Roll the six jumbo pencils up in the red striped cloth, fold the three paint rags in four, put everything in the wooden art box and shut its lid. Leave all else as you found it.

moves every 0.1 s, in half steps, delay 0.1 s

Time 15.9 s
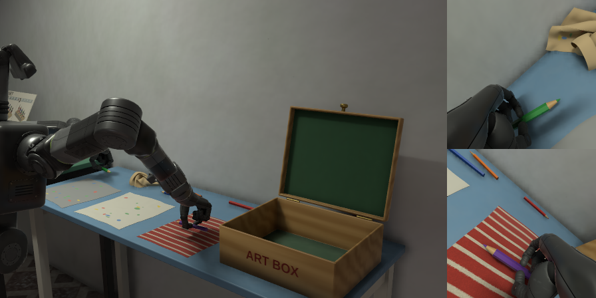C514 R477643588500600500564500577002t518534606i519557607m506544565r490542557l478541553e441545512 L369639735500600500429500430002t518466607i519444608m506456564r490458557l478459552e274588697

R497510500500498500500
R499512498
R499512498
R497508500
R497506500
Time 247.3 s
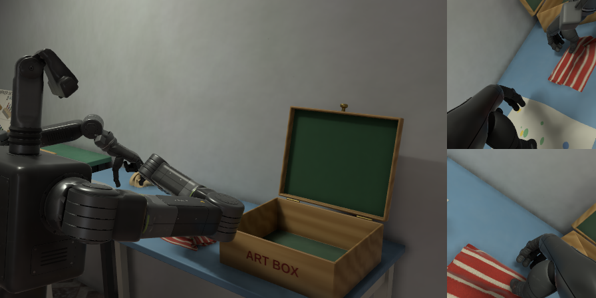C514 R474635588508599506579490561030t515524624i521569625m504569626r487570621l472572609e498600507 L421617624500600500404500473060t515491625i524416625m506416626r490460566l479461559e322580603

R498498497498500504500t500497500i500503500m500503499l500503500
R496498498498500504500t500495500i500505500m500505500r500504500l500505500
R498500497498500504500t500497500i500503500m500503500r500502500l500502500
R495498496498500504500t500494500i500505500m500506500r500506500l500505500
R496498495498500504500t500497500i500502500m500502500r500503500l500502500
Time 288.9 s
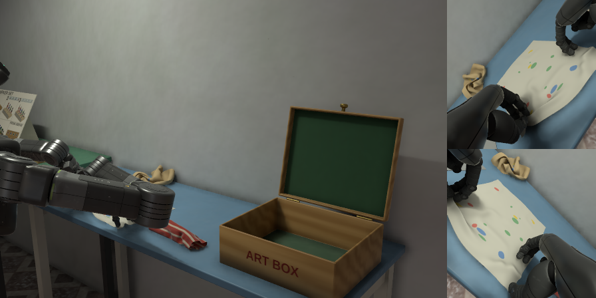C514 R419643605500600499552501585042t515518625i524576625m506575625r490540566l479539560e456599523 L383641639499600499413499451000t517451620i525442624m505447622r490457556l478459551e291595662

hold
R499502498
R499504498
R499506498
R500504500
R499506498
R499506498
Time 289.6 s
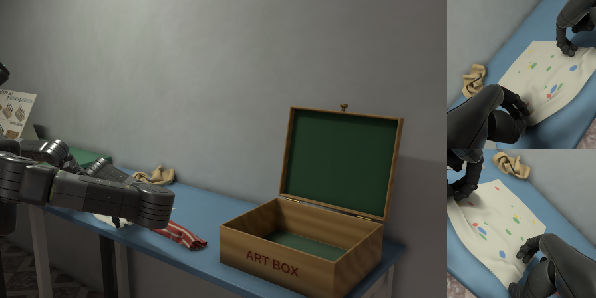C514 R419644605500600499552501585042t515518625i524575625m506575625r490540566l479539560e456599523 L383641639499600499413499451000t517451620i525442624m505447622r490457556l478459551e291595662

Ri500500501m500501501
Rt500501500i500501501
R498504497t501513498i499495500m500496500r500500499l500500499
R496506495t502528493i499488498m500488497r500500497l500500497
R497504492t504540485i498479495m499481494
R495504491t504532486i498480494m499482493r500500497l501500497
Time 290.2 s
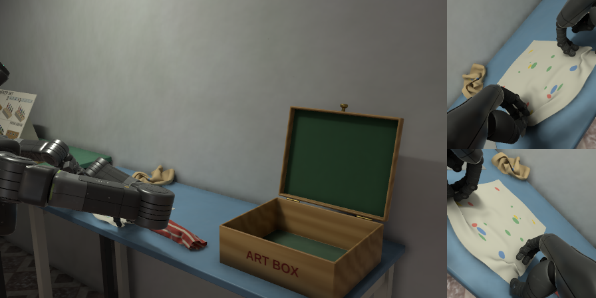C514 R418644605500600499552501585015t516537621i523567624m506567623r490540564l479539558e456600522 L383641639499600499413499451000t517451620i525442624m505447622r490457556l478459551e291595662

R495502491t502514495i499489497m500490497r500500497l501501497
R495502494t501507498m500493499l500500498
R495504494t500498502i500495500m500498501r500500501l500500501
R495504494t498487505i501500501m500503502r500501503
R495504491t498481506i501504501m500505502r500501503
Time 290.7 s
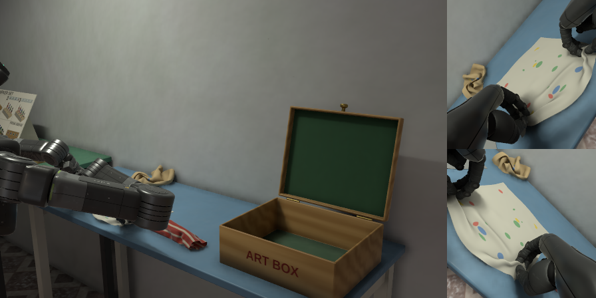C514 R418644604500600499552501585000t517547618i523562624m506560623r490540562l479539555e456600522 L383641639499600499413499451000t517451620i525442624m505447622r490457556l478459551e291595662

Rt498482505i501505502m501506503r500500502l500500502
Rt500491502i501505502m501505502r500500502
R498506497t500494502i501505502m500504502l500500502
Rt500496501m500504501
Rt500496501i501505501m500504502l500500501
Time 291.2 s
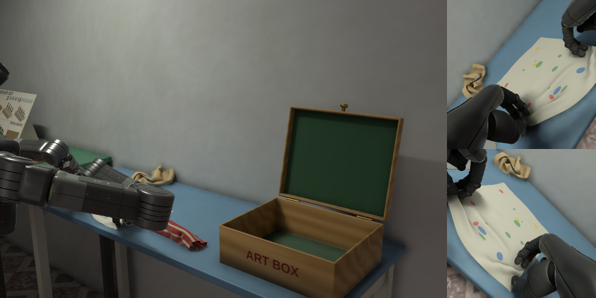C514 R417644603500600499552501585020t515530624i524564625m506565625r490540566l479539559e456600522 L383641639499600499413499451000t517451620i525442624m505447622r490457556l478459551e291595662

hold
Rt500500501i500500501m500499501
R499506498t501505499i500497500m500498500
Rt501514496i499493498m500494498r500500498l501500498
R500506497t502522493i499489496m500490496r500500497
R500504497l501500497
Ri499494498r500500497
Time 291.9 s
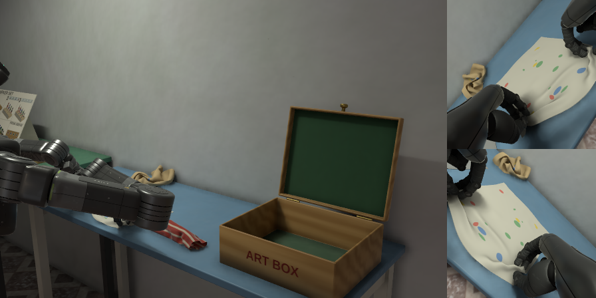C514 R417644604500600499552501585000t516542621i523557623m506558623r490540564l479539557e456600522 L383641639499600499413499451000t517451620i525442624m505447622r490457556l478459551e291595662

R500502500t501510496m499495498r500500497l500500498
Rt501511496i499493498l500500498
R500504500r499500497l500500498
Rm500494498l500501498
R500504500t501512495i499493498r500501497l500501498
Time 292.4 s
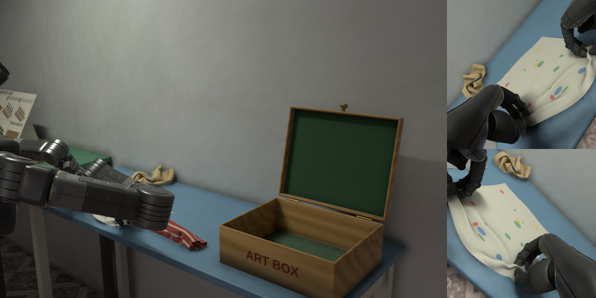C514 R418644604500600499552501585000t516543621i523557624m506558623r490540560l479540554e456600522 L383641639499600500413499451000t517451620i525442624m505447622r490457556l478459551e291595662

Rl500501498
R501504502i499493498r500501498l500501498
Rm500494498r500501499
Rt501513495i499493498l500501499
Rr499501499
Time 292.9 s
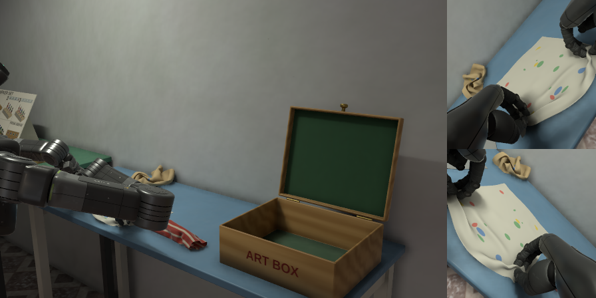C514 R418644604500600499552501585000t516542622i523556624m507557624r490542556l478542551e456600522 L383641639499600499413499451000t517451620i525442624m505447622r490457556l478459551e291595662

Ri498492497m499493497r499501499
R499504498t501514494
hold
Rr500501500
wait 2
R500498497
R500494497
R502490499
R500486500
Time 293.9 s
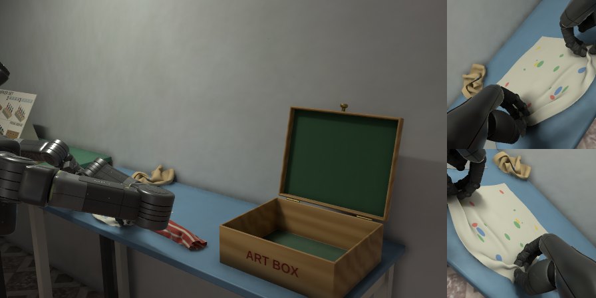C514 R418644604499600499552501585000t516542622i523557624m506556624r490543556l478542551e456600522 L383641639499600499413499451000t517451620i525442624m505447622r490457556l478459551e291595662

R499486498
R499486498
R499488498
R499488498
hold
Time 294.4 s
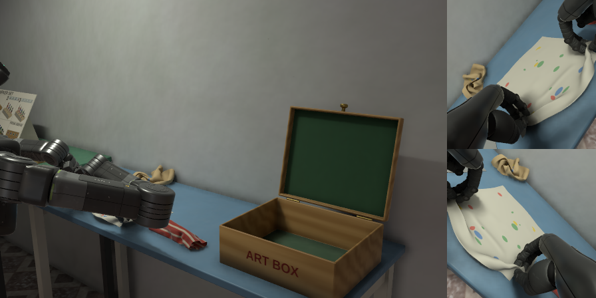C514 R418641604500600499552501585000t516542622i523557624m506556624r490543556l478542551e456598522 L383641639499600499413499451000t517451620i525442624m505447622r490457556l478459551e291595662

hold
hold
hold
hold
hold
hold
hold
hold
hold
hold
hold
hold
R500496500
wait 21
R500494500 L500492500
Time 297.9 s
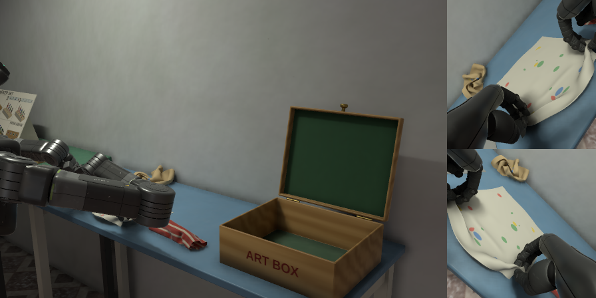C514 R418640604500600499552501585000t516542622i523557624m506556624r490543556l478542551e456598522 L383641639499600499413499451000t517451620i525442624m505447622r490457556l478459551e291595662

R500490500 L501486502
R501486502498500501500 L504482502498500501500
R502484503 L505482504
R506484505498500501500 L506480505498500501500
R506484505498500501500 L508478507498502501500
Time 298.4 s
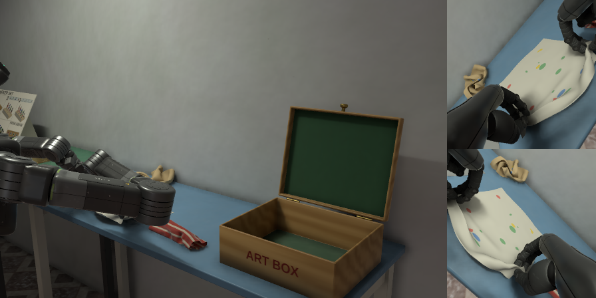C514 R419638605499600498552502585000t516542622i523557624m506556624r490543556l478542551e456597523 L384638640498600499413498451000t517451620i525442624m505447622r490457556l478459551e292593663

R508482507497502502500 L509476508497502502500
R508480507497502502500 L510476510497500502500
R510480510497502502500 L511478511497500502500
R511482511495500504500 L514478512495500504500
R514482512495500504500 L517476515495502504500
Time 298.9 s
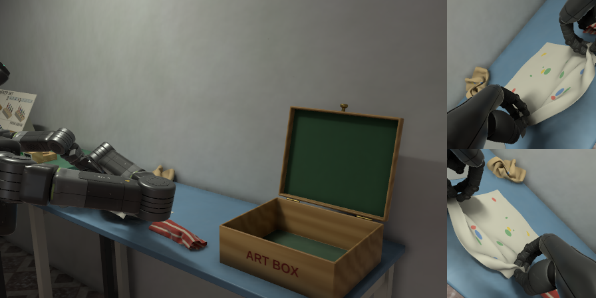C514 R421634607496600495553507585000t516542622i523557624m506556624r490543556l478542551e457594525 L387632642496600495413494452000t517451620i525442624m505447622r490457556l478459551e294590663

R515482513495502504500 L518478516495502504500
R517484515494502505500 L519480518494502505500
R518486516494502505500 L522480518494502505500
R521486517494502505500 L523482520494502505500
R522488518494502505500 L524486522492502506500
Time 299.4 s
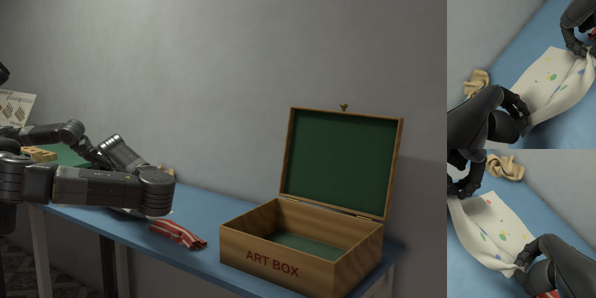C514 R426630611492599489554513583000t516542622i523557624m506556624r490543556l478542551e457592528 L392628647491599490412488454000t517451620i525442624m505447622r490457556l478459551e299587663

R522490518492502506500e499486516 L526490523492500506500
R520494520493502508500 L527492525491500505500
R522496521493502508500 L528496523492502503500
R522498521492502506500 L526498523492502506500e529492495
R522500518494502505500 L524502522492502506500e531492494
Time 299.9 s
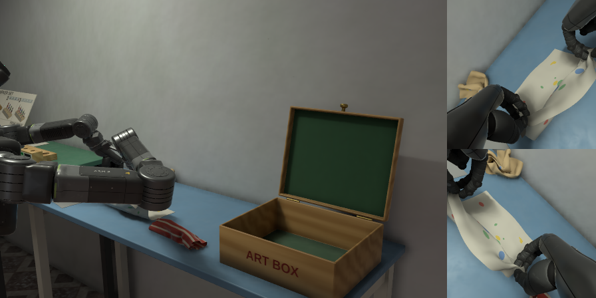C514 R431629616486597483554522581000t516542622i523557624m506556624r490543556l478542551e456590532 L399627653486597483413480456000t517451620i525442624m505447622r490457556l478459551e307586662

R522504518494500505500 L526506523494502505500
R521508517494502505500 L524510522494502505500
R521510517494502505500 L523512520494502505500
R518510516494502505500 L520514520494500505500
R517512515494502505500 L518516516495500504500
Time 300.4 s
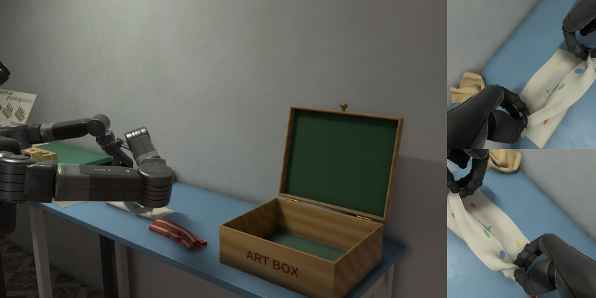C514 R436631620481596478554529579000t516542622i523557624m506556624r490543556l478542551e455590536 L405629658481596477413473459000t517451620i525442624m505447622r490457556l478459551e313586661

R513512513494502502500 L517516515495500504500
R511514511494500502500 L515516513495502504500
R510514510497500502500 L513518510
R511514507497500502500 L510518510497500502500
R508512507497502502500 L509518508497500502500
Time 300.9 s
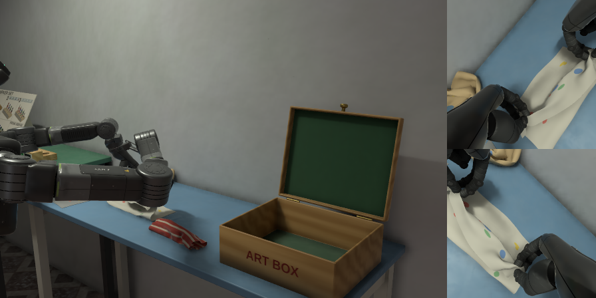C514 R440635624478594473553535577000t516542622i523557624m506556623r490543556l478542551e453591540 L409634662478594473414468461000t517451620i525442624m505447622r490457556l478459551e320588658

R506512505 L508516507
R505512506498500501500 L506516505
R504512505 L504514505498500501500
R502510503498500501500 L504512505
R501508502 L502510503
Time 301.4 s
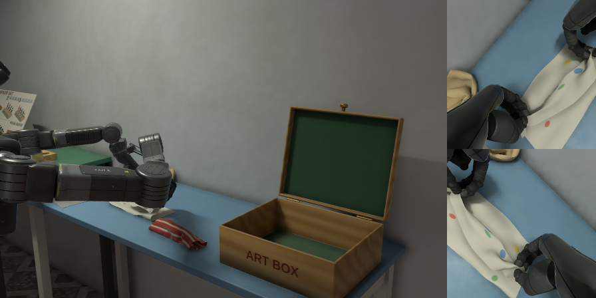C514 R441639625477593472553537576000t516542622i523557624m506556623r490543556l478542551e452592542 L411638664476593471414466461000t517451620i525442624m505447622r490457556l478459551e323589657

R500504500 L500506500
hold
hold
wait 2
R500498500 L500498500m501512494
R501498502t501509497i500495498m500497499r500499502l500499501 L503498500t501483491i496514495m501508496r500501502l500501501
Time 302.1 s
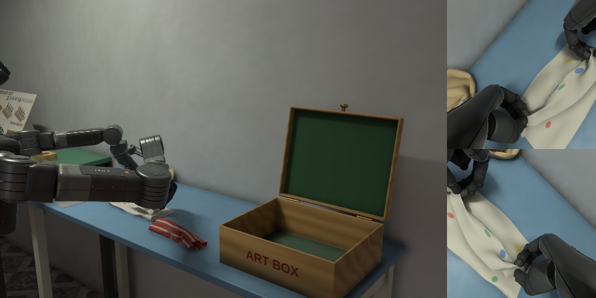C514 R441640625476593471553537576000t516542622i523557624m506556623r490543556l478542551e452593542 L411640664477593471414466461000t517451620i525442624m505447622r490457556l478459551e323590657

R502496506t500497501i501502500m500504501r500499503l501499503 L506496501t499503501i498502499m500497501r500501504l501501503
R503496508t499491502i501505501m500505502r500498508l501498507 L507496502t496513504i498499500m498495502r500502508l501502507
R503496508t499484502i500511501m500511501r500498507l501499504 L508496504t496522504i499493500m499487502r500501505l500501505
R506496508t499491502i500504501m500504501 L510496503t496517504i500497501m500492502
R507494509t500492500i500506500m500506500r500500502l500500502 L511494504t499511501i500493501m500492501r500500502l500500502
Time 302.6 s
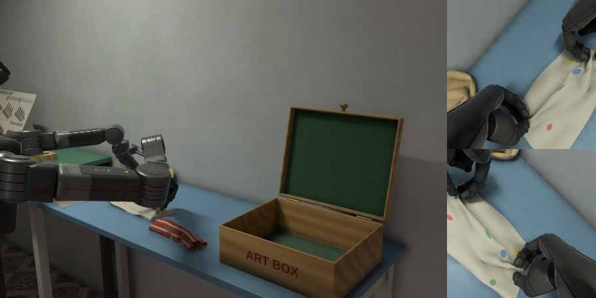C514 R442640627476593471553537576014t515533624i524562625m506562625r490541563l479540556e451593543 L413640665476593471414466461008t516463623i524440625m506440624r490459562l479461556e325590656

R506494511t500498500i500502500m500502500r500500502 L511494504t500503500i500498500m500498500l501501502
R506494511t500493500i500507500m500507500 L512496506t501506500i500493500m500494500r500500502l501500502
R506494511t500498500i500502500m500502500l500500501 L511496504t500501500i500498500m500499500r500500502
R507494509t500494500i500506500m500506500 L511496504t500505500i500494500m500494500l500500501
R505496509t500494500i500505500m500505500 L508494504t500506500i500493500m500493500
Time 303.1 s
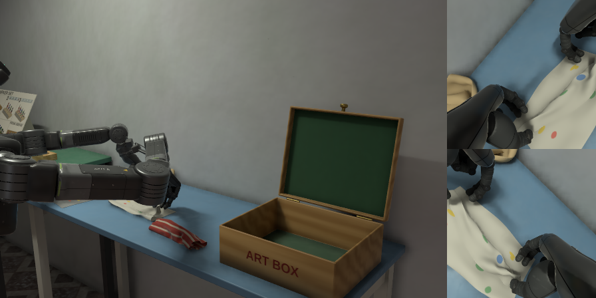C514 R445639630476593471553537576031t515524624i524570625m506570625r490540566l478540559e450592546 L416639666476593471414466461029t515475624i524431626m506431625r490459565l479461559e330589654

R503496508i500505500l501499501 L507496502t500506500i500494500m500494500
R502496506 L504496499
hold
hold
L497498500
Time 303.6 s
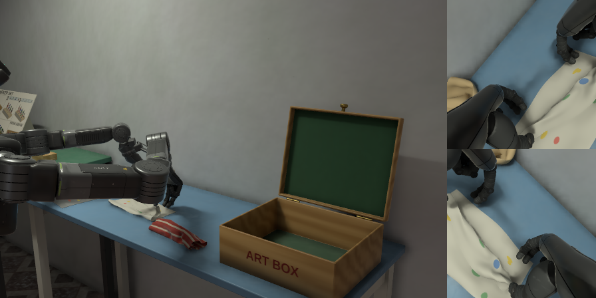C514 R446639632476593471553537576042t515518624i524575625m506575625r490540566l479539560e450591548 L418639667476593471414466461041t515481624i524425626m506425625r490459566l479461560e332589653

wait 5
R499498498 L497498500
hold
hold
hold
R496496498502500499500m500501500 L492492499t500501500i500499500m500499500
R493496501505502496500t500499500i500501500 L484486499t500502500i500498500m500498500
R490496500509502493500m500501500 L476478501
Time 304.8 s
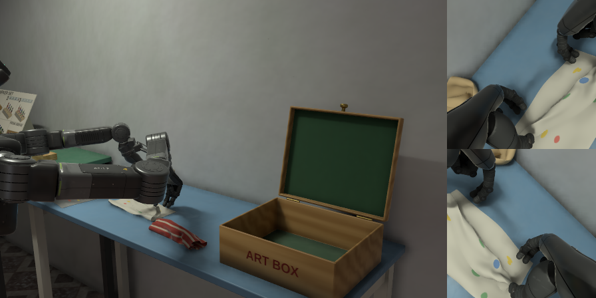C514 R446638632477593472553536576042t515518624i524575625m506576625r490540566l479539560e450591548 L417638667476593471414466461042t515482624i524424626m506424625r490459566l479461560e332589653

R487494503511502491500t500498500i500502500m500502500 L473476501t500502500i500498500m500498500
R487494503511502489500e505496491 L468474502t500503500i500498500m500498500
R487494503511502489500t500498500i500502500m500502500 L470474501e474486515
R488494501511502489500i500501500 L467474500500504497500i500498500m500498500
R487494503511502491500t501498500i500501500m500501500 L469476499502506496500t500502500i500498500
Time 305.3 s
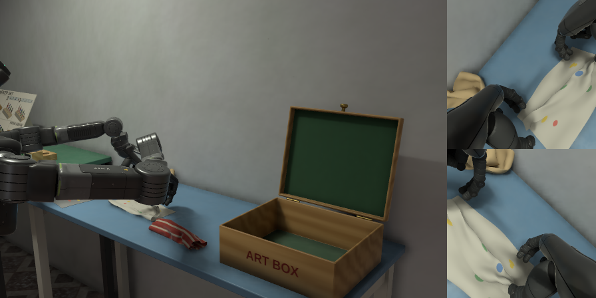C514 R443638633485597481557524578047t514516624i524578625m506578625r490540566l479539560e451591545 L411633668477593472414467461049t515485624i524422626m506421625r490459566l479461560e324587657

R486494501511502491500i500501500 L468480495505510494500
R486494501511502491500i500502500m500501500 L467482493508512491500i500499500m500499500
R488494501513502490500t500499500m500501500 L465486491510512490500i500499500m500499500
R487494503513502490500t500498500i500502500m500502500 L465486491509512488500t501502500i500499500m500498500
R487494503511502489500i500501500 L467486490509514488500i500499500
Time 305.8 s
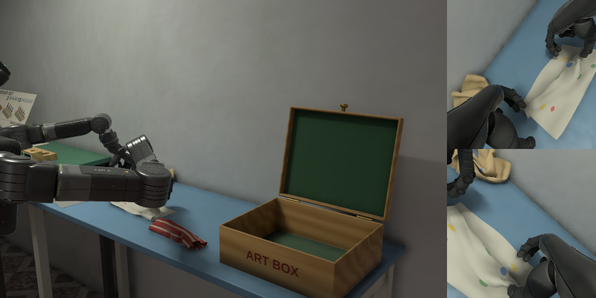C514 R441637634492599491560512579050t515514624i524580625m506579625r490540566l479539560e452593542 L403629667481596479409475467052t515487624i524420626m506419625r490459566l479461560e313586661

R487494503511502489500t500498500i500501500m500502500 L467484490509514488500t500502500i500498500
R488494501511502489500i500501500 L468484492510514490500t500501500
R488496501511502491500i500502500 L468486492510514490500t500501500m500499500
R487496503511502491500t500499500m500501500 L467486490507514489500
R487496503511502491500t500498500i500502500m500502500 L467486490507512489500t500501500i500499500m500498500
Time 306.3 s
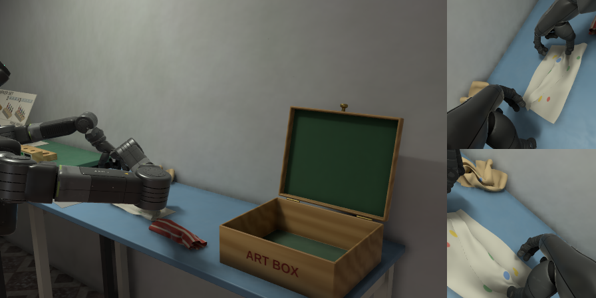C514 R438636635501600501562499578055t515512624i524582625m506582625r490540566l479539560e452594541 L395626665489599490404487477056t515489624i524418626m506418625r490459566l479461560e301587663

R487494503513502490500i500501500 L465486491509512488500t500501500m500499500
R487496500513502490500t500498500i500501500m500502500 L468486492510512490500t500502500i500499500m500499500
R492502499509502493500i500501500 L471486492508512491500t500501500i500499500
R494508499505502496500 L475488491507512492500t500501500m500499500
R497510500i500501500e500500503 L479492493505508494500
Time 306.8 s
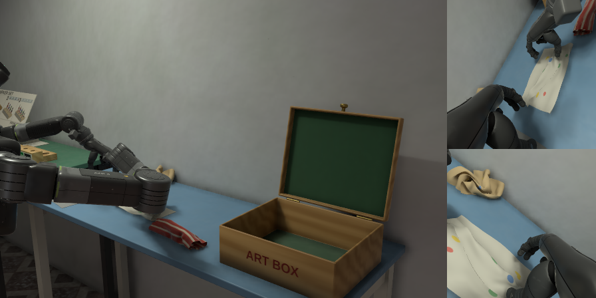C514 R436637636508599511563487576059t515510624i524584625m506584625r490540566l479539560e452597541 L387622664498600498401498488059t515490624i524416626m506416625r490459566l479461560e287588663

R499508498 L486494495504506495500
L493494498
R500500497
hold
L499498498
R499498498
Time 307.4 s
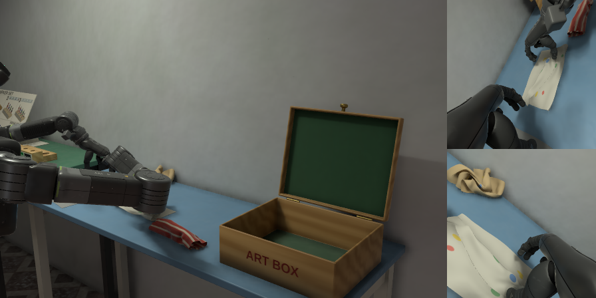C514 R436638636508599511563486576059t515510624i524584625m506584625r490540566l479539560e452596541 L385622663500600500400500491059t515490624i524416626m507416625r490459566l479461560e285588663

R500500500
R501502502
R504504502500500497500
R505508504
R505510504
R506510505
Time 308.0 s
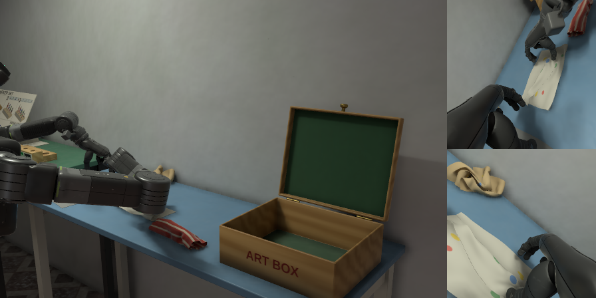C514 R437640637509599511563486576059t515510624i524584625m506584625r490540566l479539560e452597541 L385622663500600500400500491059t515490624i524416626m507416625r490459566l479461560e285588663

R508506507
R511502507
R512500509
R512498509
R510496510
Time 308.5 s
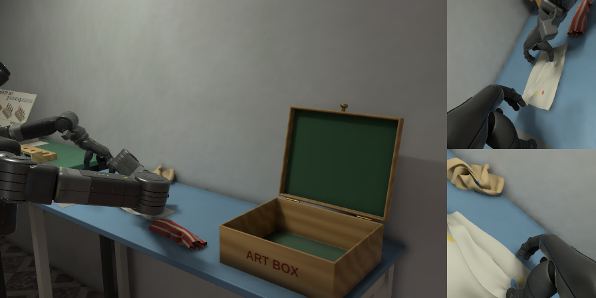C514 R439641639509599511563486576059t515510624i524584625m506584625r490540566l479539560e451598542 L385622663500600500400500491059t515490624i524416626m507416625r490459566l479461560e285588663

R512496509
R512496509
R513498510
R511498511
R512498509
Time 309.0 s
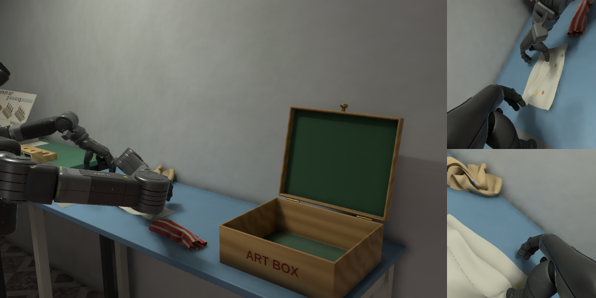C514 R442641643509599511563486576059t515510624i524584625m506584625r490540566l479539560e450598544 L385622663500600500400500491059t515490624i524416626m507416625r490459566l479461560e285588663

R512496509
R512496509
R512496509
R512498509
R512498509
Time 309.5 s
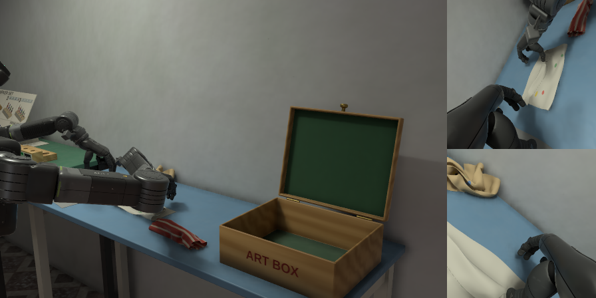C514 R445641645509599511563486576059t515510624i524584625m506584625r490540566l479539560e450597545 L385622663500600500400500491059t515490624i524416626m507416625r490459566l479461560e285588663

R512498509
R513496510
R511496511
R510498510e497492510
R512498509
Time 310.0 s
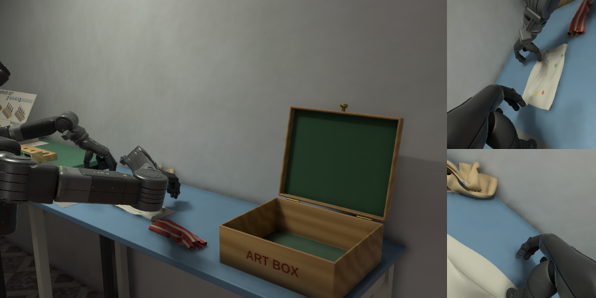C514 R448641648509599511563486576059t515510624i524584625m506584625r490540566l479539560e449597546 L385622663500600500400500491059t515490624i524416626m507416625r490459566l479461560e285588663

R513498507
R511496507
R511494507
R509488508
R508486507
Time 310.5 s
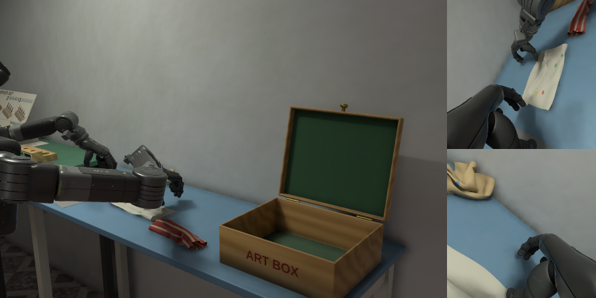C514 R451640651509599511563486576059t515510624i524584625m506584625r490540566l479539560e448596549 L385622663500600500400500491059t515490624i524416626m507416625r490459566l479461560e285588663

R508486507
R508486507
R508486507
R508486504
R508488504
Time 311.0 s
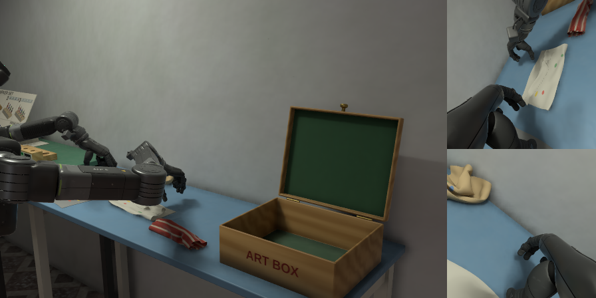C514 R453637653509599511563486576059t515510624i524584625m506584625r490540566l479539560e448594550 L385622663500600500400500491059t515490624i524416626m507416625r490459566l479461560e285588663

R507490502
R504492502
hold
hold
hold
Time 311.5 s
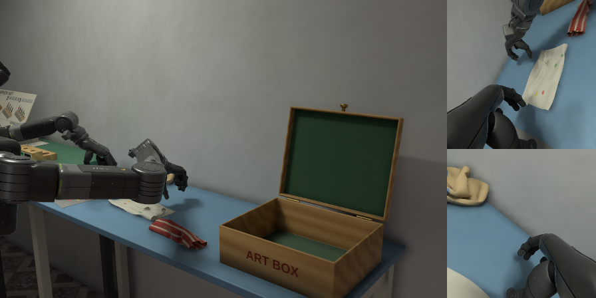C514 R454636654510599511563486576059t515510624i524584625m506584625r490540566l479539560e448593551 L385622663500600500400500491059t515490624i524416626m507416625r490459566l479461560e284588663

R495496494
R490496490
R485494484
R480494480
R477492477
R474492477
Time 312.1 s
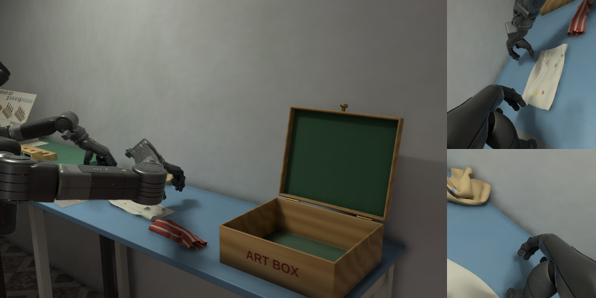C514 R452636651510599511563486576059t515510624i524584625m506584625r490540566l479539560e449594549 L385622663500600500400500491059t515490624i524416626m507416625r490459566l479461560e284588663

R476492476
R477494477e506496488
R477496477500498503500e506496488
R476498478e504498489
R477502477
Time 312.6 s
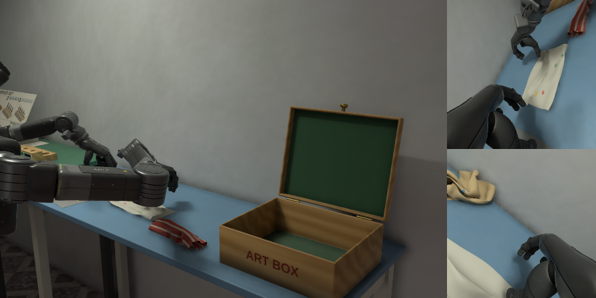C514 R446634646509599511563486577059t515510624i524584625m506584625r490540566l479539560e450593545 L385622663500600500400500491059t515490624i524416626m507416625r490459566l479461560e284588663

R477504477
R478508479
R477510480
R481512482
R486514485
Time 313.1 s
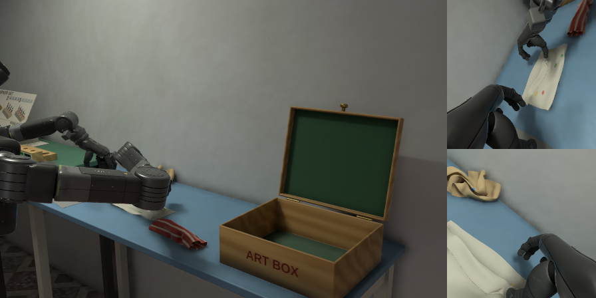C514 R440637640509599511562486577059t515510624i524584625m506584625r490540566l479539560e451596542 L385622663500600500400500491059t515490624i524416626m507416625r490459566l479461560e285588663

R491518492
R498520497
R500516500
R500510500
R499504498
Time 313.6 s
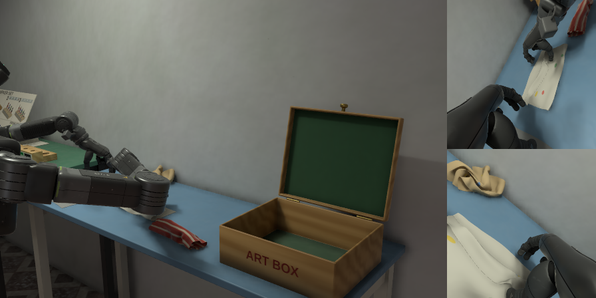C514 R438641639508599511562486577059t515510624i524584625m506584625r490540566l479539560e451598542 L385622663500600500400500491059t515490624i524416626m507416625r490459566l479461560e285588663

hold
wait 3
R502498499
hold
R500498497
hold
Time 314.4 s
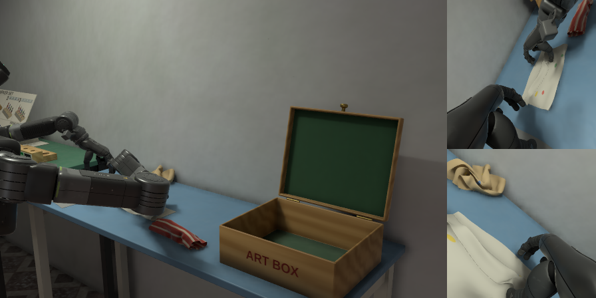C514 R439642639508599511562486577059t515510624i524584625m506584625r490540566l479539560e451598542 L385622663500600500400500491059t515490624i524416626m507416625r490459566l479461560e285588663

R500498497
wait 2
R501498502
R504498505499502498500
R505498506
R506498508
R506496508
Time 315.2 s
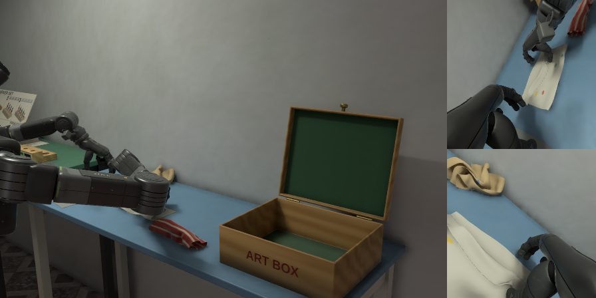C514 R440642640509599510563486576059t515510624i524584625m506584625r490540566l479539560e450598543 L385622663500600500400500491059t515490624i524416626m507416625r490459566l479461560e285588663

R507494509
R506494508
R508494507
R509492508e501490504
R512490509
